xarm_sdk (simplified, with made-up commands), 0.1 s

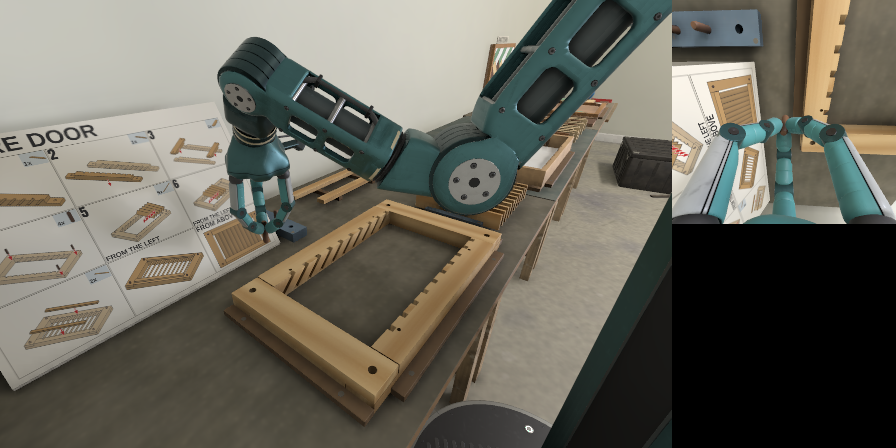R 538 -59 98, 5 -2 -100, -48 88 -4, 4, tips 0 -11 151, 10 6 152, -8 4 151. Base. Camera 337 394 357, 15 -86 -48, -99 -16 -2
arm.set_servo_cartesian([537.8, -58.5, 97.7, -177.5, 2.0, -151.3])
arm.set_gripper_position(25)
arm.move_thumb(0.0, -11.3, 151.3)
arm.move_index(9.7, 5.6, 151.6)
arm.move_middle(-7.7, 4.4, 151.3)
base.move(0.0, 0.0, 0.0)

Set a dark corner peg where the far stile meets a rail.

arm.set_servo_cartesian([538.6, -6.6, 96.6, -179.1, 0.8, -159.3])
arm.set_gripper_position(0)
arm.move_thumb(0.0, -0.6, 145.4)
arm.move_index(-5.2, -2.8, 141.8)
arm.move_middle(7.1, -3.9, 141.5)
base.move(0.1, 0.0, 0.0)
